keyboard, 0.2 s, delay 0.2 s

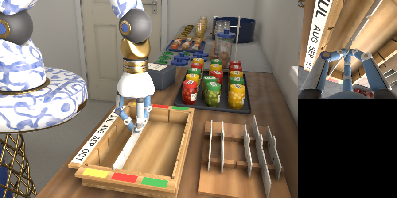R -33 357 663, -1 100 -1, 97 1 -23, 0, tips 0 -10 146, 5 4 146, -6 4 146. Base. Camera 427, 0 39 92, 100 0 0

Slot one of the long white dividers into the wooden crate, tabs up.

> f4
